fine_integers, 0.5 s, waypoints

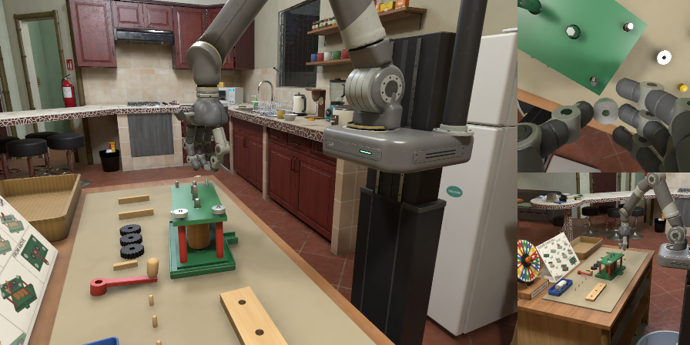R 454 -202 198, 0 -1 -100, 28 -96 1, 26, tips 0 -23 175, 30 21 177, 0 26 178, -30 22 177. Base. Camera 754 645 412, -46 -85 -26, -88 47 0
45423,-20165,19820,31023,4501,56,2610,0,-2329,17451,3034,2139,17685,0,2611,17821,-3034,2209,17699,0,0,0

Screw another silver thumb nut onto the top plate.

45512,-18438,19670,31079,4499,30,1127,0,-1977,17353,3034,2129,17690,0,2030,17680,-3034,2288,17660,-7,0,0
